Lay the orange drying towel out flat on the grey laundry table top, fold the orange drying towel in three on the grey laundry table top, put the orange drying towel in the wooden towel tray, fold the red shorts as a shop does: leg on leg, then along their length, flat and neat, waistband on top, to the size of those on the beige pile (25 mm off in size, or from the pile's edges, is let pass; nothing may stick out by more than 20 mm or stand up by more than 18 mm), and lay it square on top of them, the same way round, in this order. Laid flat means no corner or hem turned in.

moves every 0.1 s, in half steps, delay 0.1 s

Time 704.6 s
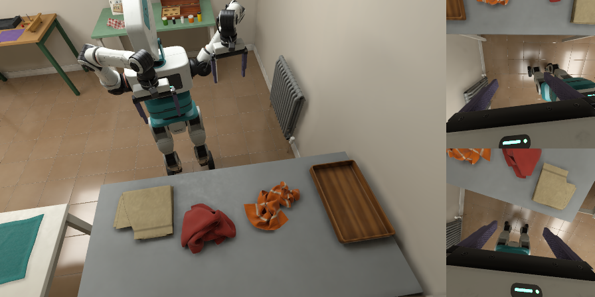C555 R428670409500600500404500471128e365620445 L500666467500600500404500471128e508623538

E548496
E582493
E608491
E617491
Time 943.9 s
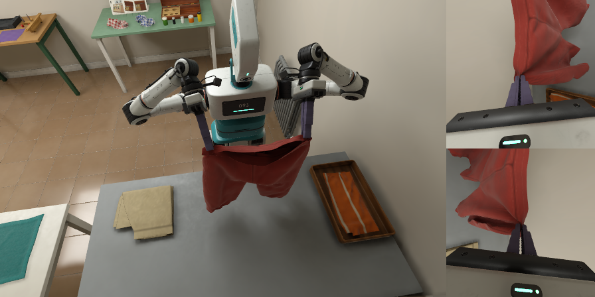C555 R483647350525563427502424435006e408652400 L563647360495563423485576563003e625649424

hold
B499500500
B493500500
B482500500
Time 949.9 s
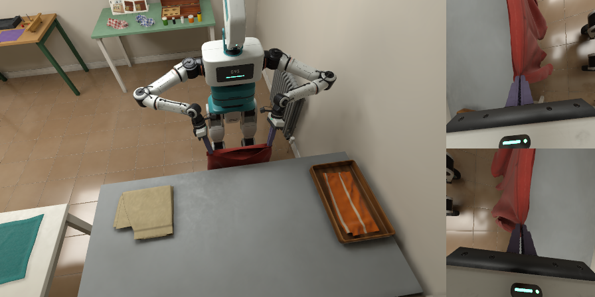C555 R472757422526590466508463407005e384695472 L555757433484591461484537592003e632696496

hold
hold
hold
hold
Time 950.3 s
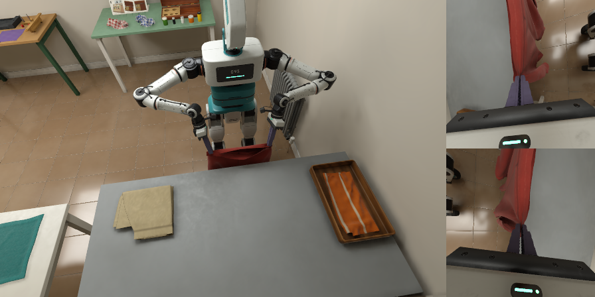C555 R472757422526590466508463408005e384695472 L555757433484591461484537591003e632696496

hold
hold
R500522482498502502500 L504522482499500496500
R502544466496502503500 L506546467497498496500
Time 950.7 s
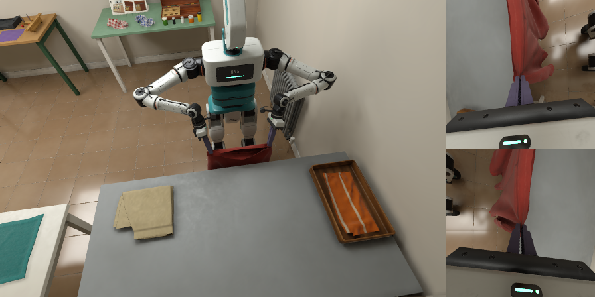C555 R472758422526590466508463408005e384695472 L555758433484590460484537591003e632696496

R503554458 L507556459497498496500
R505554458496500503500 L507554459
R505554460496500503500 L505554460497500496500
R505552458495502505500 L505550458497500496500
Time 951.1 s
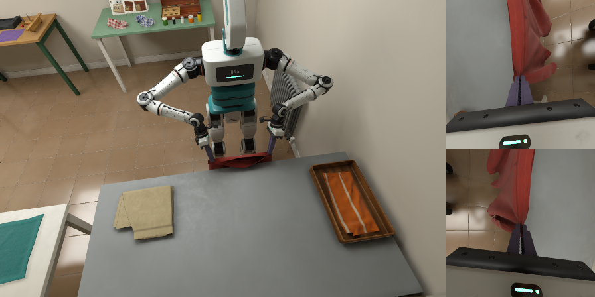C555 R473769414524590464508461408005e388700468 L556769424487590459484539591003e628701492

R504538452495502505500 L508538453497498494500
R507524448495502505500 L509526449497498494500
R507518446495502505500 L507520446497498494500e475504471
R507518446493502505500 L507518446497498494500e475502471
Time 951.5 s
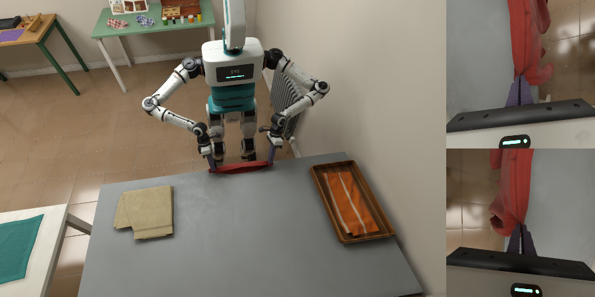C555 R475777403520590461509459409006e394704463 L557777414491590457485541590003e624705488

R507518444493500505500 L509516447495498493500e473504472
R507516446495500505500 L509516449497498494500
R507510446496502503500 L507510446497500494500
R507506448496502503500 L507506448497500496500
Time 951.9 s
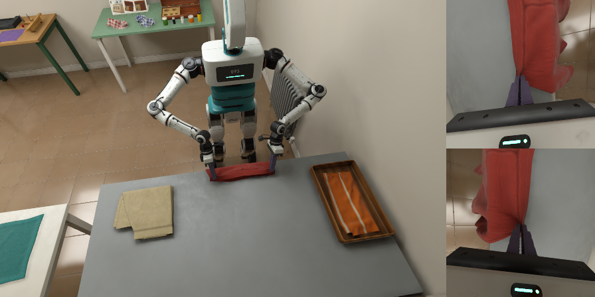C555 R476781390516590458509457410006e403706457 L559781401496589456486544589003e617706480

R505500448 L506502450
R507500448496500501500e529494479 L508500451498500498500
R507502448496502501500 L509500449497500496500
R506502450496502503500 L507502448497498496500
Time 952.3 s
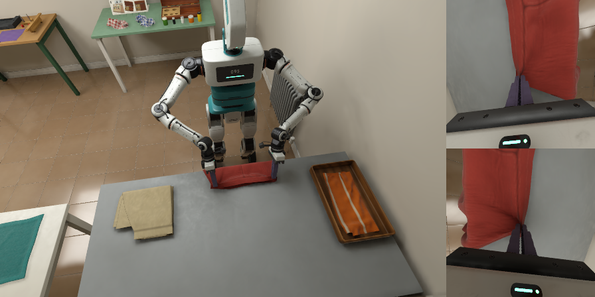C555 R477782381514589457510455411006e408706454 L560782392498589455487545589003e613706477

R506500450 L506502450
R507500448496500501500 L506502450496500498500
R507502448496500501500 L506502450497500496500
R504504454496502503500 L506502454
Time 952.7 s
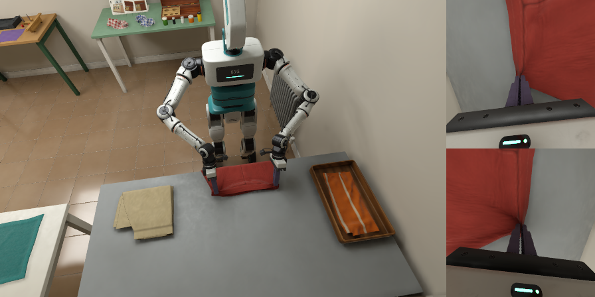C555 R479782368512588455510454412006e418706450 L562782379500588453487546588003e604707471

R502502470 L504500470
hold
hold
hold
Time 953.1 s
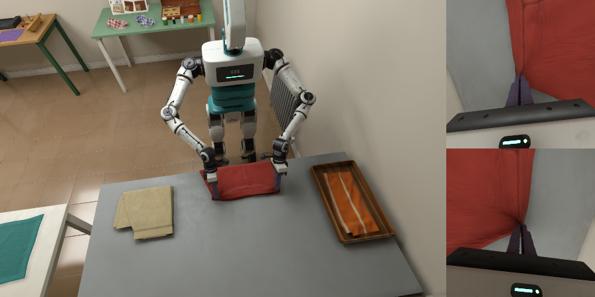C555 R479782365511588454510453412006e421707448 L562782376501588453487547587003e601707469

hold
hold
L502502500
L502502498
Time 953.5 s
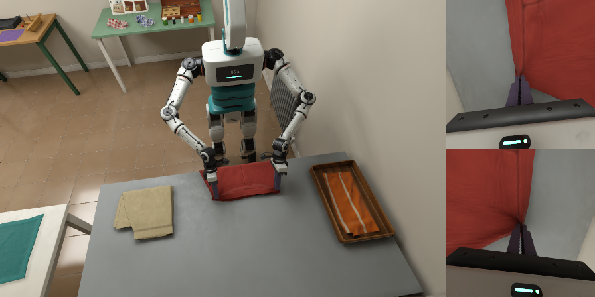C555 R479782365511588454510453412006e421707448 L562782376501588453487547587003e602707469

L500502498
hold
hold
hold
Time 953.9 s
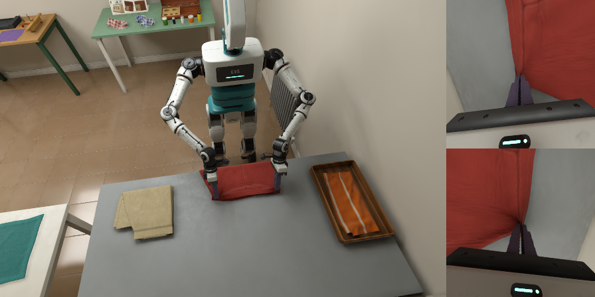C555 R479782365511588454510453412006e421707448 L562783376501588453487547587003e601707469

hold
hold
hold
hold
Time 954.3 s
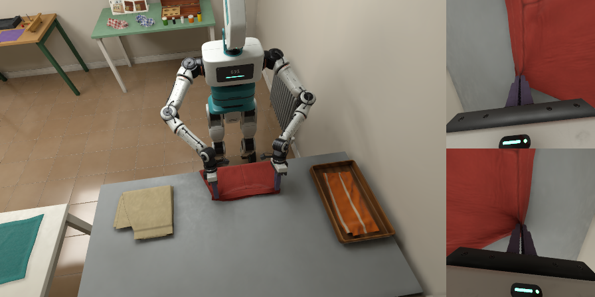C555 R479782365511588454510453412006e421707448 L562783376501588453487547587003e601707469

hold
hold
hold
hold
